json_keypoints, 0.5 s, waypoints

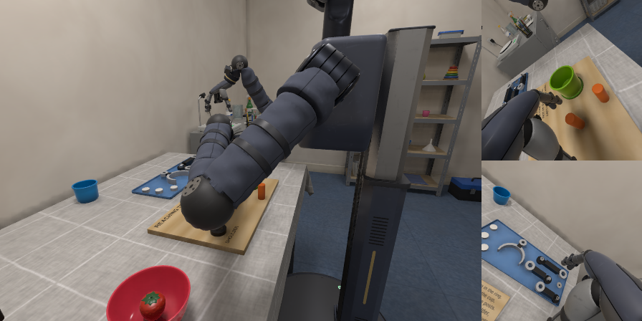R 530 -279 1058, 0 0 -100, 100 0 0, 96, tips 15 -12 123, 23 106 124, 6 106 125, -10 40 66, -21 39 59. L 343 37 867, 0 0 -100, -15 99 0, 96, tips 15 12 123, 24 -106 124, 6 -107 125, -10 -40 66, -22 -39 60. Base. Camera 68 754 1185, 31 -90 -32, -95 -32 -2
{"right": {"points": [529.8, -279.4, 1177.6, 471.7, -279.2, 1057.6, 587.7, -279.2, 1057.6], "thumb": [15.0, -12.3, 123.0], "index": [23.2, 105.5, 124.3], "middle": [5.9, 106.1, 125.3], "ring": [-9.7, 39.8, 66.3], "little": [-21.5, 38.9, 59.5]}, "left": {"points": [343.1, 36.9, 987.1, 333.9, 94.6, 867.3, 351.8, -20.0, 866.9], "thumb": [15.0, 12.0, 123.1], "index": [23.9, -106.1, 123.8], "middle": [5.8, -106.6, 125.2], "ring": [-10.0, -39.9, 65.8], "little": [-21.5, -38.7, 60.0]}, "base": [0.0, 0.0, 0.000]}

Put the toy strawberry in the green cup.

{"right": {"points": [529.7, -279.3, 1177.7, 471.6, -279.3, 1057.7, 587.6, -279.3, 1057.7], "thumb": [14.9, -11.9, 123.1], "index": [22.6, 105.6, 124.3], "middle": [5.4, 106.2, 125.3], "ring": [-9.8, 39.8, 66.2], "little": [-20.5, 38.5, 60.1]}, "left": {"points": [345.1, 234.2, 972.8, 354.8, 291.4, 852.8, 334.1, 177.5, 852.7], "thumb": [15.0, 11.5, 122.9], "index": [23.8, -106.6, 123.9], "middle": [5.8, -106.7, 125.2], "ring": [-10.0, -40.0, 65.7], "little": [-21.3, -38.7, 60.1]}, "base": [0.1, 0.0, 0.000]}
